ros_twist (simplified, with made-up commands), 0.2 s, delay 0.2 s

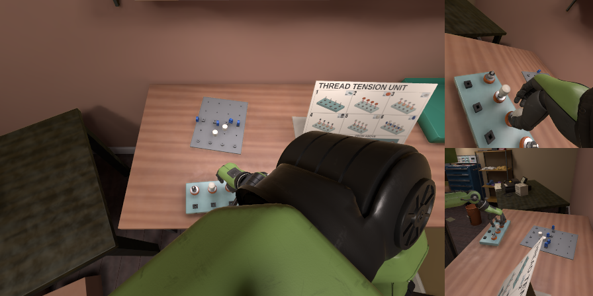R 262 -200 81, 0 0 -100, 100 -8 0, 29, tips 14 24 124, 24 68 125, 6 68 125, -10 40 66. Base. Head -40 62. Camera 99 -39 785, 36 -30 -88, -64 -77 0

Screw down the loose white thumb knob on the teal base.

twist: {linear: {x: 0.001, y: -0.004, z: -0.001}, angular: {x: -0.42, y: -0.03, z: 0.56}}
gripper: {position: 0.027}
thumb: {thumb_x: -0.005, thumb_y: -0.001, thumb_z: 0.000}
index: {index_x: 0.000, index_y: 0.000, index_z: 0.000}
middle: {middle_x: 0.000, middle_y: 0.000, middle_z: 0.000}
ring: {ring_x: 0.000, ring_y: 0.000, ring_z: 0.000}
cmd_vel: {linear: {x: 0.000, y: 0.000}, angular: {z: 0.00}}
head: {pan: 0.00, tilt: 0.00}
